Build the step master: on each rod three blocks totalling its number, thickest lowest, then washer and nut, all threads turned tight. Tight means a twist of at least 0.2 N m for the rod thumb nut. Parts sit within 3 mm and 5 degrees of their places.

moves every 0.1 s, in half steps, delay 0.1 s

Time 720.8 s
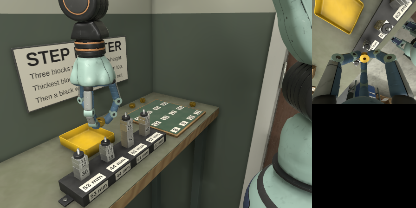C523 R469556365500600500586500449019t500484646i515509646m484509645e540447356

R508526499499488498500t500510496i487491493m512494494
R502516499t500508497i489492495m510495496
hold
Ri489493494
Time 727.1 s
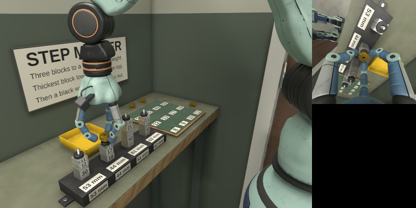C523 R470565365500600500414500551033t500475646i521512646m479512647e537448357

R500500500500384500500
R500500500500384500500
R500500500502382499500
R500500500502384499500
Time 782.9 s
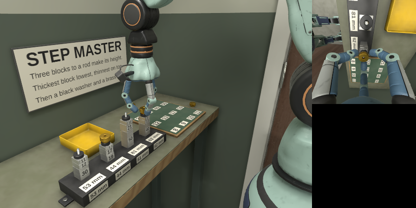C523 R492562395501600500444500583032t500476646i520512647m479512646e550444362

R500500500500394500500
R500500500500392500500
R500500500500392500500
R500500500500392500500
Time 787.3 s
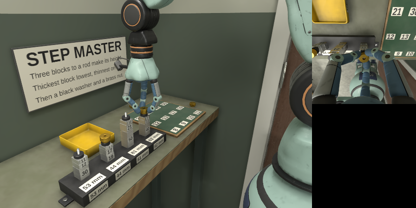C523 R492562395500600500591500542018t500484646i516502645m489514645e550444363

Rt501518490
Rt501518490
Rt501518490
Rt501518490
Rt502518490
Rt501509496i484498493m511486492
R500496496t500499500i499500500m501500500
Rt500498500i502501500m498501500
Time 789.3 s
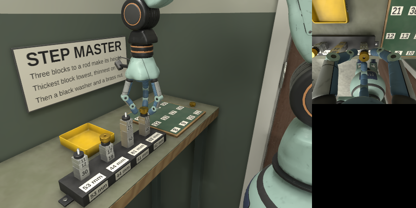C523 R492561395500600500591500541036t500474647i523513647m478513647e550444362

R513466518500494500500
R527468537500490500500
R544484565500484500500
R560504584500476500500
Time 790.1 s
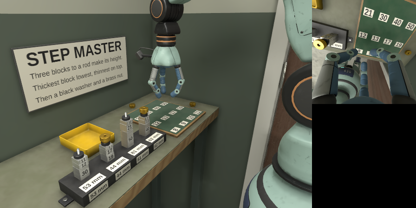C523 R510559422500600499575501566036t500474647i522513647m478513647e555444367

R569530598501462497500
R570532600502462499500
R570532600502464499500
R569534598502466499500
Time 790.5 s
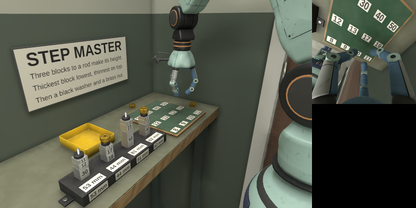C523 R525565443499600498554502584036t500474647i522513647m478513647e554448380

R562542590502472499500
R556550580502478499500
R538548554502486499500
R520544531
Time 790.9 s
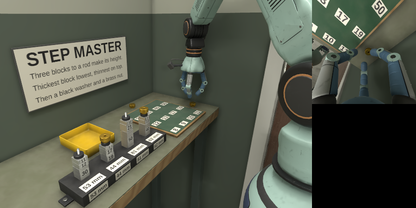C523 R538575462500600498537502593036t500474647i522513647m478513647e555457396

R509530512502498499500
R501518504
hold
hold
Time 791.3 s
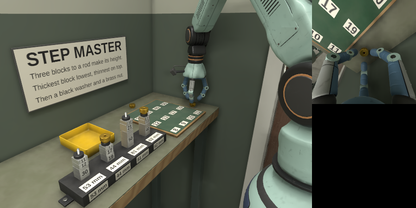C523 R540580464500600499535501594036t500474647i522513647m478513647e555461401

hold
R500512500
R502524499502500499500
R500526500
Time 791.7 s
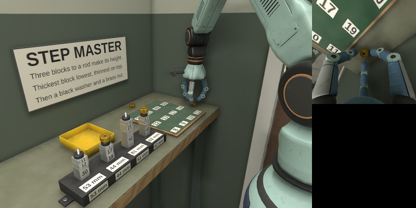C523 R540582464500600499535501594036t500474647i522513647m478513647e555461402

R500520500t500506500i496497500m504497500
R500514500
Rt500506500i496497500m504497500
R500502500t500506500i495498500m505497500
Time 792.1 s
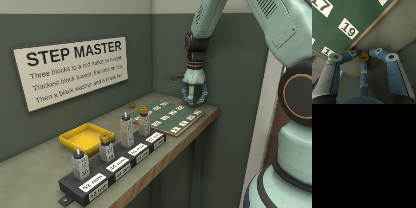C523 R540586464500600500535500594027t500479647i519511647m481511647e554463404

Rt500506500i495498500
Rt500501500i495498500m501500500
Rt500504498i495497498m505497498
Rt500509495i490493494m512493494
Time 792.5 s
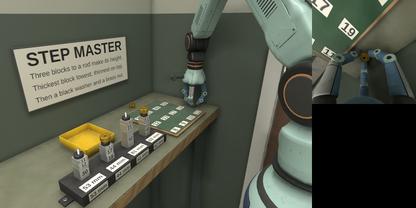C523 R540586464500600500535500594022t500482648i516510648m482510647e554463404

R500494500t500511495i489493493m513492493
R499484498500498500500
R495470493500488500500t500509496m512494494
R490460485500476500500
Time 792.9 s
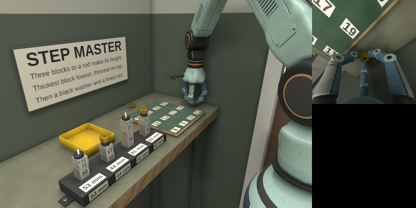C523 R540584464500600500533500594020t500484647i516509646m484509646e554462403

R477458468500456500500
R465462451500440500500i487493494m512493494
R456468440499424498500t500511495i486492492m513492493
R454472434499412498500t500512494i484491491m515491492
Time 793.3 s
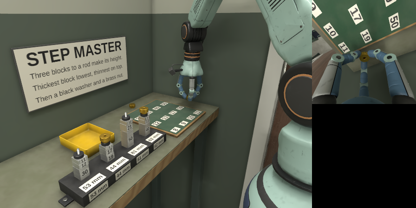C523 R534575456500600500497500600020t500484647i516509646m484509646e554456395

R454476434498406501500t500513494m516491491
R455478438498404501500
R459478443498404501500
R460478445498404501500
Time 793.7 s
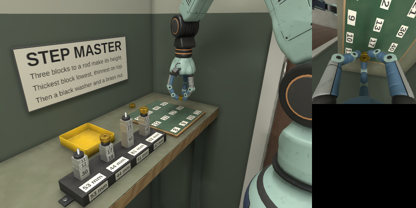C523 R524570442500600500432500573019t500484646i516509646m484509646e552451384

R462480446500404500500
R463480448500402500500
R463480448497402499500
R463480448497402499500
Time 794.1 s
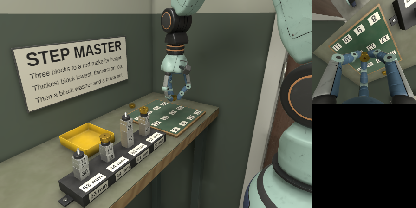C523 R516565430500600500400500508019t500484646i516509646m484509646e552447376

R463482448500404500500
R463480448500404500500
R463480448498402501500
R463480448498404501500
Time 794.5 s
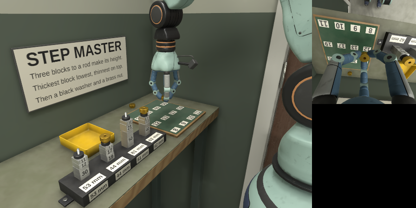C523 R508561418501600500421501439019t500484646i516509646m484509646e553445369

R462482446498404501500
R460480445498402501500
R459478443500402500500
R459478441500402500500
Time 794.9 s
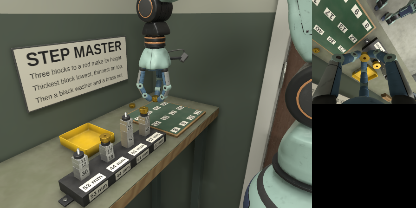C523 R500557406501600500482500402019t500484646i516509646m484509646e554443364

R455476438498404501500
R451476433498404501500
R447474426498406501500
R448478425498418501500
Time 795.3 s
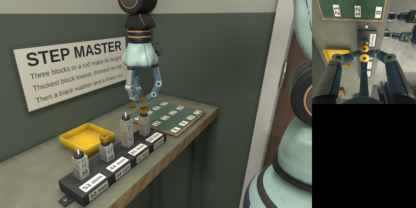C523 R490552392501600500552500415019t500484646i516509646m484509646e554442359

R458492439498444501500
R471508457498470501500
R483514477498488501500
R493510494
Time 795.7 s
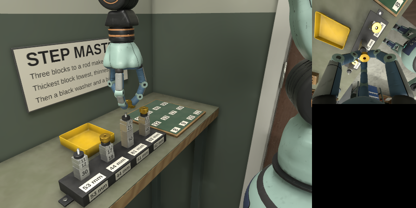C523 R482551380501600500580499440019t500484646i516509646m484509646e552443358

R500506500
hold
R500500500
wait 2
R499504503
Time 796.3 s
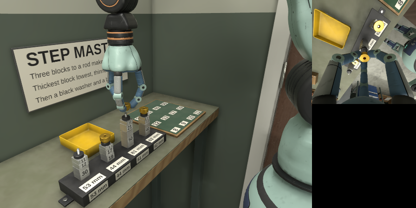C523 R481552380501600500580499440019t500484646i516509646m484509646e550443358

R499510503
R499512503t500512494i483490490m516492491
R498512501
R500512500
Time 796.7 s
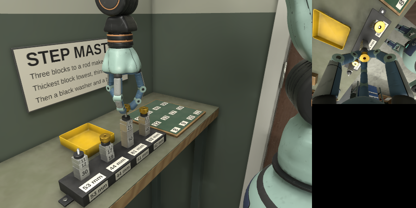C523 R481554380501600499580499439019t500484646i516509646m484509646e549443358

R500512500
R500510500
hold
R500500500499500503500
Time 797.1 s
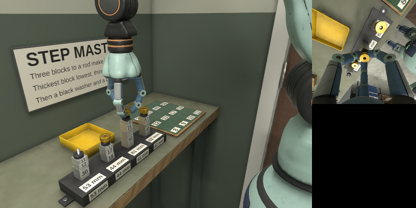C523 R481556380501600499580499439019t500484646i516509646m484510646e548444359

hold
R500500500500500500500
hold
R499502503500508500500
